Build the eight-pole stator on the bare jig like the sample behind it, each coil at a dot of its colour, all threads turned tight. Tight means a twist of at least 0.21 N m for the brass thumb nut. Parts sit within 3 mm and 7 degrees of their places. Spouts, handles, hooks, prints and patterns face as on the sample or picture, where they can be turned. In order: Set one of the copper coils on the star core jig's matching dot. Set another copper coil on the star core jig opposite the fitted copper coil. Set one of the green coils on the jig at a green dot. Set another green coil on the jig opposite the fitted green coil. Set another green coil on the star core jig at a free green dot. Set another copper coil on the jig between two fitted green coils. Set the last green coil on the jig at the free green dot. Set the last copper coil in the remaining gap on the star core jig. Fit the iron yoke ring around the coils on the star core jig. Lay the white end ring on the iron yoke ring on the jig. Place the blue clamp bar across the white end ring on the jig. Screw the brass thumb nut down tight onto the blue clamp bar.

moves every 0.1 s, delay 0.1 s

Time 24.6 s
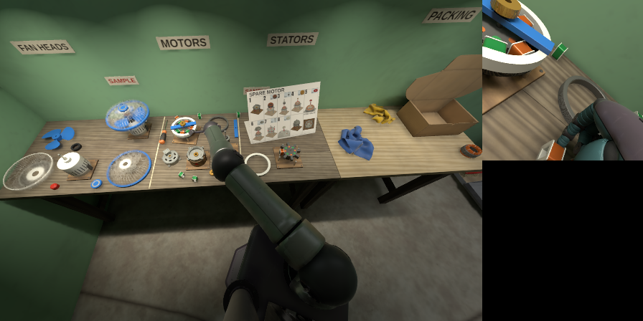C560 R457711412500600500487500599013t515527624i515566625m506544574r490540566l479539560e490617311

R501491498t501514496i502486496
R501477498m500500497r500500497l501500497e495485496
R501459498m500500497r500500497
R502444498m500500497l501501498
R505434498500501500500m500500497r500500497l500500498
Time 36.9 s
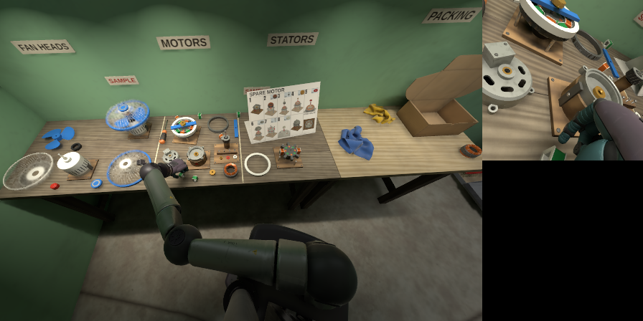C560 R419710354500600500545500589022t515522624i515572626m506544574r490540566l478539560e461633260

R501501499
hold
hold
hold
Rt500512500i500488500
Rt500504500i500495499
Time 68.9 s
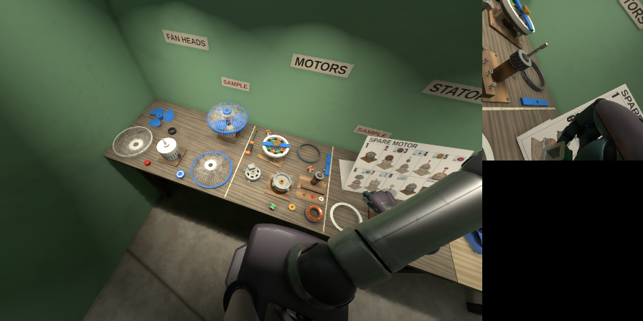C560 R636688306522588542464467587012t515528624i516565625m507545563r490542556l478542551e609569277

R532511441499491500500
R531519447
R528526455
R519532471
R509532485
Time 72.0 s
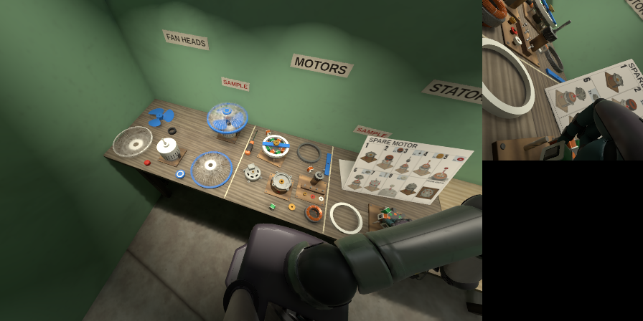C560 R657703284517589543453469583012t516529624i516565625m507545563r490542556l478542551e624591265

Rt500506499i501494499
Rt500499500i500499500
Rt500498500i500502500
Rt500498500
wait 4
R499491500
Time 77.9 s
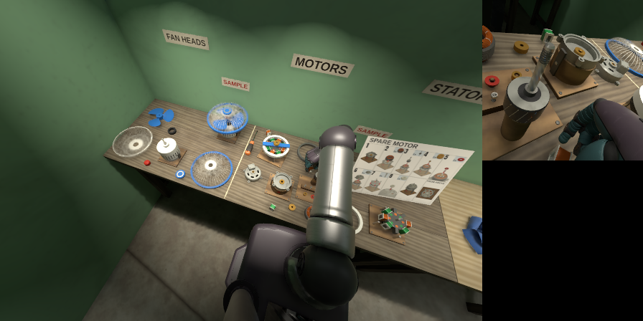C560 R594711359505598483404500473021t515522624i515572625m507543574r490540566l479539559e571609326

hold
Rt500502500i500498500
Rt500504498i501495498m500500499r500500499l500500499
Rt501509497i502490497m500500497r500500497l500500497
Rt501512497i502488497l501500497
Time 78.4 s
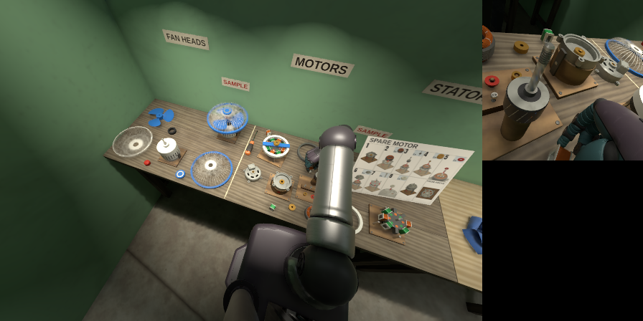C560 R594711359505598483404500473011t515528624i515565625m507543573r490540565l479539559e571609326

R500491499m500500497r500500497
R500477499t501512497m500500497r500500497l501501498
R501459498501502500500i501489497m500500497l500500498e498467497
R503444497500505500500m500500497r500500497l500500498e498457493
R508435494500507500500m500500497r500500497l500500498
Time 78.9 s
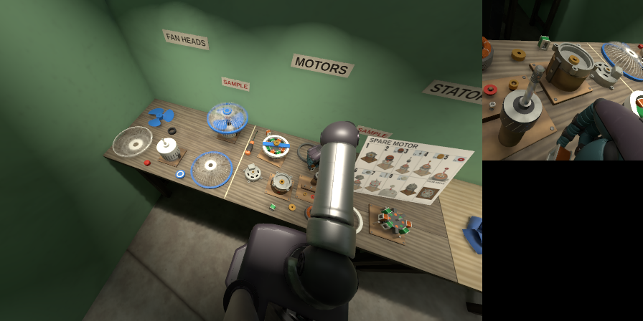C560 R594703359505599484404500474010t515529624i515565625m507543568r490540561l479539555e570604325

R514432489500508500500
R524438483500509500500m500500497r500501498l500501498
R535449475500509500500
R545465467499509500500
R552480461499509500500t502512497m500501499r500501499l500501499
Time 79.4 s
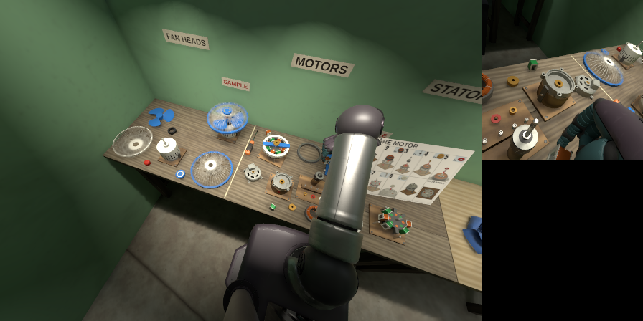C560 R603678353503599483401500486010t515529624i515565625m507543564r490540558l479540552e571584320

R555491456500509500500
R554497453500508500500e535499483
R552499449500508500500m500501499r499501499
R549500447500508500500
R547500444500509500500
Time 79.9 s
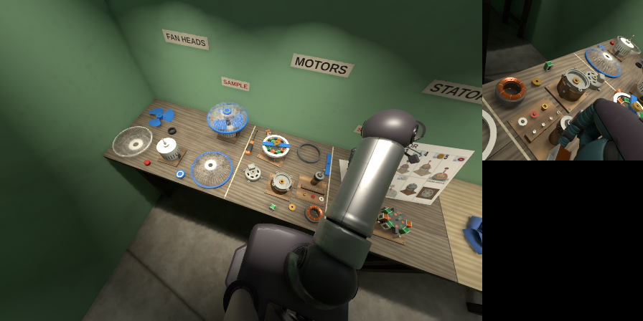C560 R625674334500599483400500498011t516529624i515565625m507545563r490542557l478541551e583581313

R544500442500509500500
R541499440500509500500
R538499439500509500500
R536499438500508500500
R535499437499508499500
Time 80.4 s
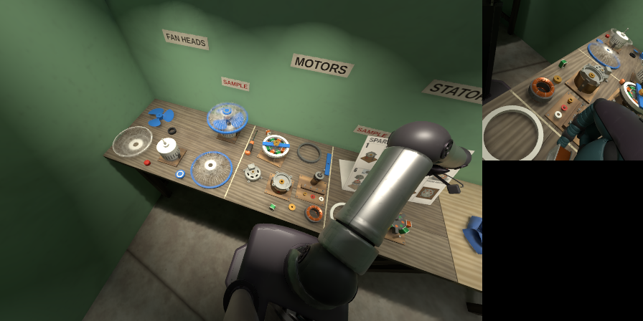C560 R643675310498599483401500512011t516529624i515565625m507545563r490542556l478541551e596581304

R533501436499508499500
R531504435499509500500e531507469
R529512437500509500500
R527524441500509500500
R521538452500508499500
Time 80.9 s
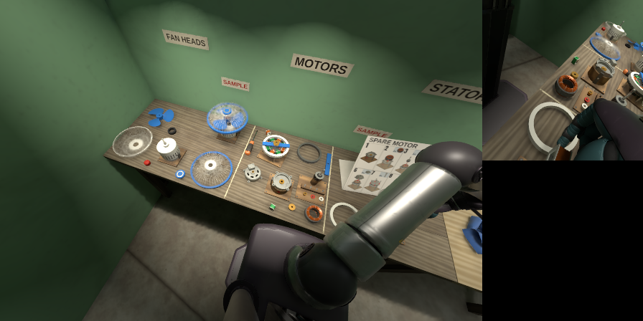C560 R656677283496598483403500524011t516529624i515565625m507545562r490542556l478541551e608584292

R515551465500508499500
R508554479500507499500
R503550490500505500500
R501536496
R499520499
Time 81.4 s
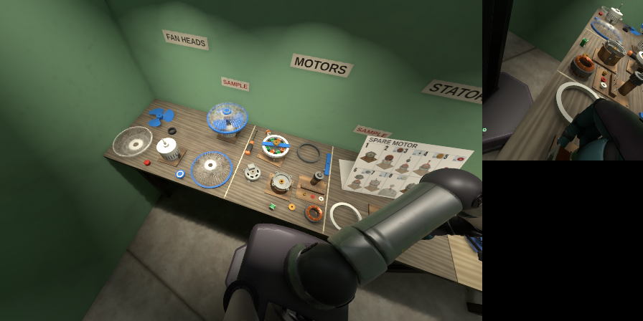C560 R661698271494598483406500534011t516529624i515565625m507545562r490542556l478541551e619599284

hold
R499501499
hold
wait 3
R498499500
R497499500t500512497r500501499
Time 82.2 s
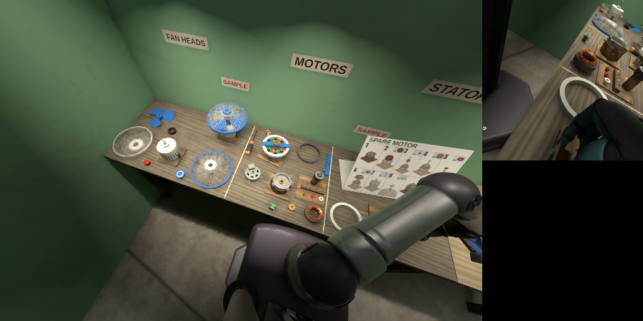C560 R662701271494598483406500534011t516529624i515565625m507545562r490542556l478541551e620603283

hold
hold
hold
R500499501500499500500
R500499503500498500500
R501499505
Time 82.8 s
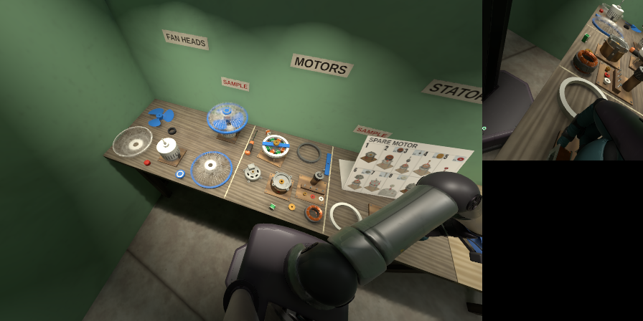C560 R661701271494598483406500534011t515529624i515565625m507545562r490543556l478541551e620602283

R502499507
R503499509
R503499511
R502499511
R502499510
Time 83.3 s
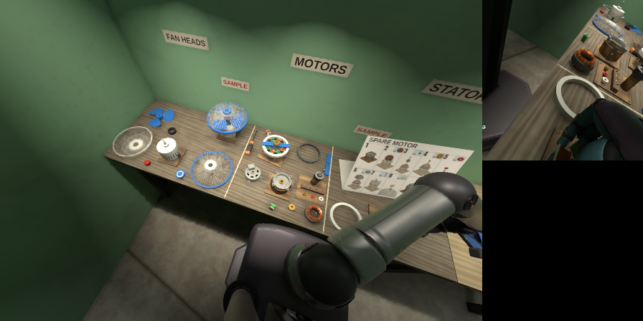C560 R663701275494598483405500533011t515529624i515565625m507545562r490543556l478541551e620604284

R502499508
R502499506
R500499504
hold
hold
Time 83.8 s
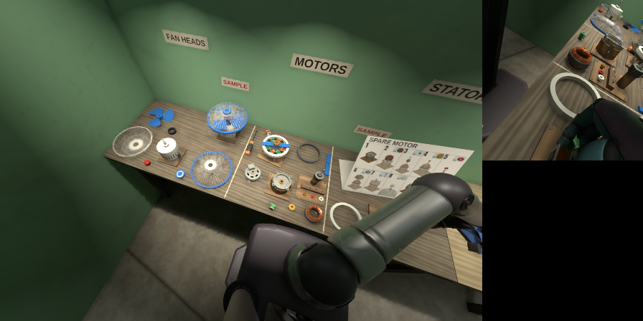C560 R664701278494598483405500533011t515530624i515565625m507545562r490543556l478541551e620606284

hold
hold
hold
Rt500506499i501494499
Rt499500500i500499500
Rt500498500i500502500
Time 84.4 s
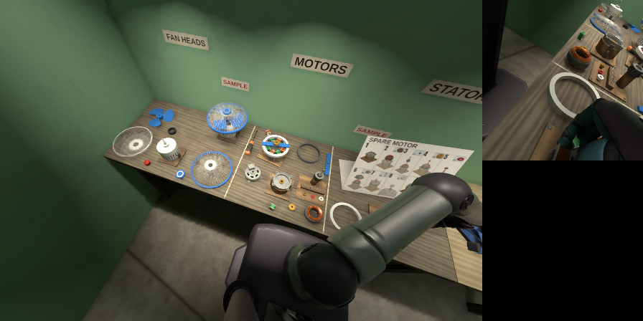C560 R664701278494598483405500533011t516530624i515565625m507545562r490543556l478541551e620605284

Rt500498500
hold
hold
Rt499498500
Ri500501500
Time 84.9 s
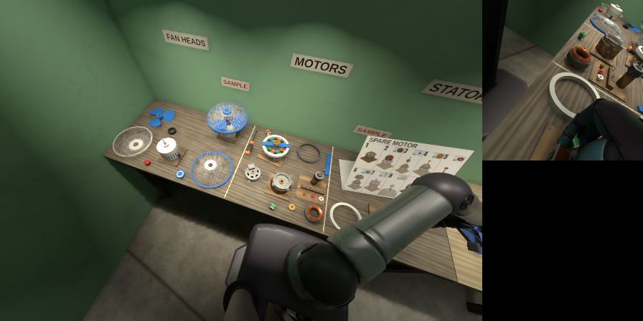C560 R664701278494598483405500533013t517529624i515567625m507545562r490543556l478541551e620605284

R498492500
R495481500t498497500
R483474503501501499500
R463477507502502499500m500499502r500499501l500499501e479457518
R446483512502503499500m500499506r500497503l501498503e471451522
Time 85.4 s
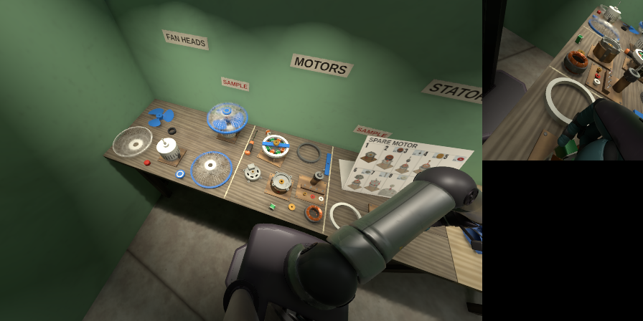C560 R661695279495599484406500533016t515526624i515568625m507545563r490543556l478541551e618601286

R436489514502503500500r500498506l501498505
R433493515502504500500m499500506
R432495514502504500500m499500506r500500503
R432496514502504499500r500500502l500500502
R432497514503504499500m500500503r500500502
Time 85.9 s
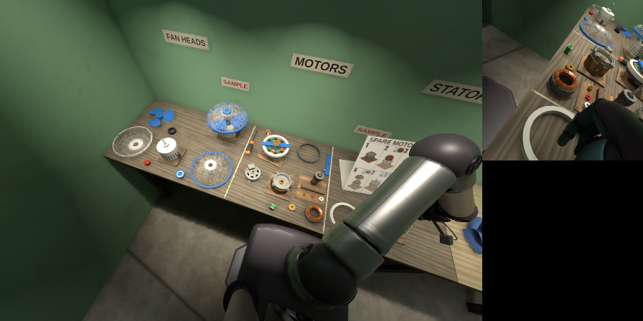C560 R635691286495599488407500538015t515526624i515568625m506544572r490540562l479539556e605581295

R432498514503504499500r500500502l500500502
R432498514503504500500m500500501r500500502
R433498515502504500500r500500502l501500502
R433499515502504500500r500500502
R433499515502504499500
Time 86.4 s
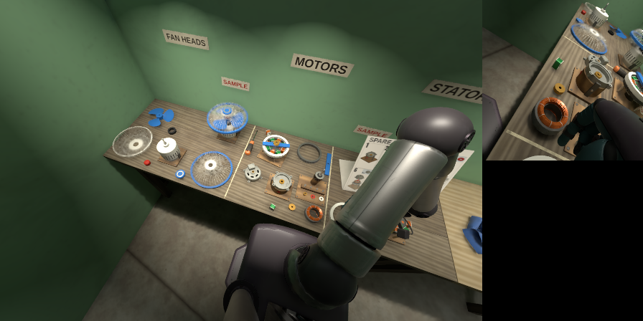C560 R607691293496600492410500543015t515526624i515568625m506544574r490540565l479539559e590568300

R433499514502504499500e470477500
R433500514503504499500
R433500514503504499500
R433501514503504499500
R433501514502503499500
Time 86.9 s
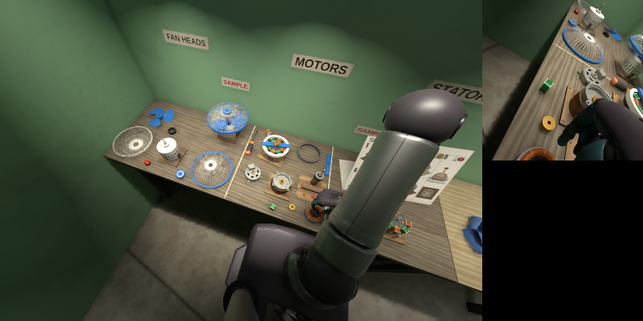C560 R579691300498600495413500549015t515526624i515568625m506544574r490540566l479539560e577559301

R433502514502504499500
R434503514502504499500
R435505514503504499500
R437508513503503499500
R445512510502503499500
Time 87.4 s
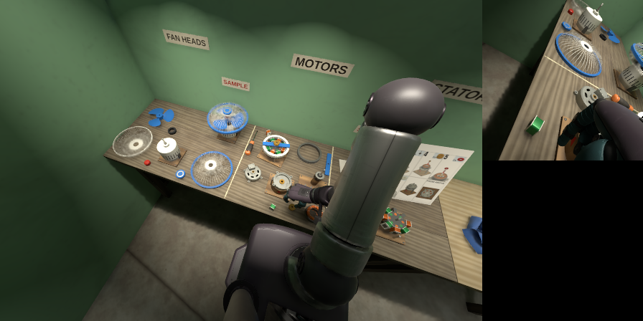C560 R551693307500600498415500553015t515526624i515568625m506544574r490540566l479539560e565555302

R459517507501503500500
R475516504501502500500
R488511502
R496504500
hold
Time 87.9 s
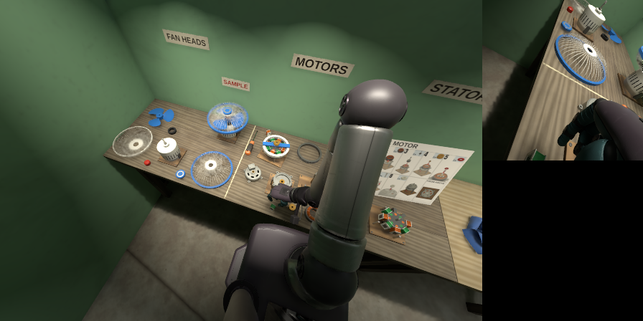C560 R537699310500600499417501556015t515526624i515568625m506544574r490540566l479539560e559560309

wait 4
R501500499
R502500499
hold
hold
hold
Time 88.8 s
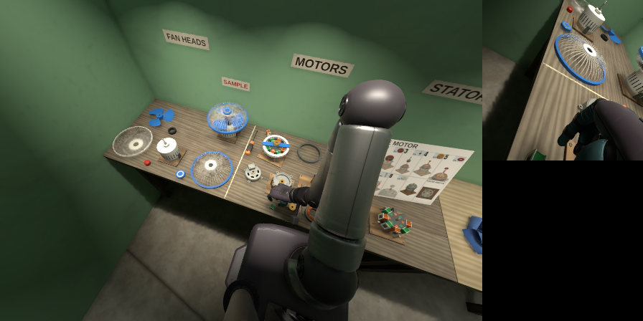C560 R537699310500600500417500556015t515526624i515568625m506544574r490540566l479539560e559560309

R500510499t500496500i499504500
R499520498501499500500
R499527498i500503500
R499526498
R500523499
